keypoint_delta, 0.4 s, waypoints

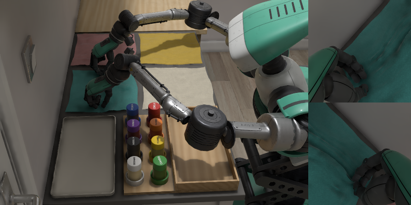R -181 850 1241, -1 100 0, -97 -1 -24, 0, tips 16 46 120, 23 58 124, 5 57 122, -10 42 58, -22 41 53. L -172 849 1042, 0 100 0, 98 0 -19, 8, tips 16 -37 123, 23 -59 124, 6 -61 124, -9 -40 65, -21 -39 59. Base. Camera 863, 1 63 78, 100 -1 0

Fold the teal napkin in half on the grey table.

R499501500505500502496500500t502514494i498489497m500493497r500500499l500501499 L500501500491500502506500498t503477490i498509497m499511495r500500498l500500498 B500500500
